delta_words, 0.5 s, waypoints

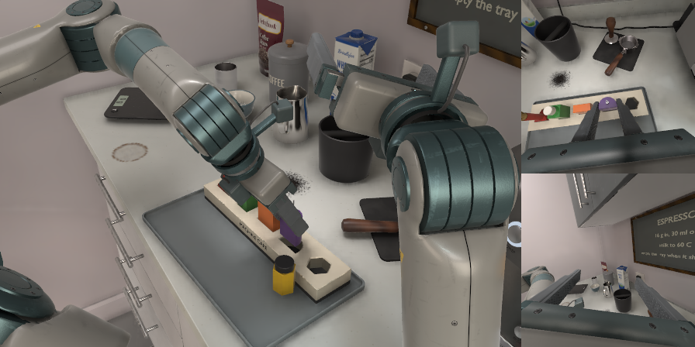R 126 232 552, -4 7 100, 96 29 1, 128. L 39 527 620, 41 87 29, 59 -1 -81, 39. Camera 619, -1 58 82, 100 1 0

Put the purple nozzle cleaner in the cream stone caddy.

R right 1 near 1 L right 1 down 11 tipleft 1 close 39
